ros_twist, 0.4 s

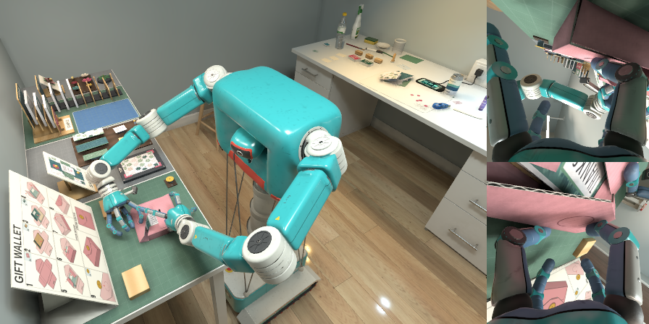R 540 -75 37, -9 76 -64, 30 64 71, 60, tips 0 -37 123, 39 0 123, 0 36 123, -36 0 123. L 404 -41 74, 1 -93 -36, 47 32 -82, 79, tips 0 46 123, 92 0 112, 0 -47 123, -96 0 109. Base. Camera 587 664 881, -43 -62 -66, -82 57 0

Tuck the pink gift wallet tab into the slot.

right_twist: {linear: {x: -0.018, y: -0.002, z: 0.019}, angular: {x: 0.01, y: -0.08, z: 0.03}}
right_gripper: {position: 0.063}
right_thumb: {thumb_x: 0.000, thumb_y: 0.000, thumb_z: 0.000}
right_index: {index_x: -0.004, index_y: 0.000, index_z: 0.001}
right_middle: {middle_x: 0.000, middle_y: 0.000, middle_z: 0.000}
right_ring: {ring_x: 0.000, ring_y: 0.000, ring_z: 0.000}
left_twist: {linear: {x: 0.000, y: 0.000, z: 0.000}, angular: {x: 0.00, y: 0.00, z: 0.00}}
left_gripper: {position: 0.088}
left_thumb: {thumb_x: 0.000, thumb_y: 0.000, thumb_z: 0.000}
left_index: {index_x: 0.000, index_y: 0.000, index_z: 0.000}
left_middle: {middle_x: 0.000, middle_y: 0.000, middle_z: 0.000}
left_ring: {ring_x: 0.000, ring_y: 0.000, ring_z: 0.000}
cmd_vel: {linear: {x: 0.000, y: 0.000}, angular: {z: 0.000}}
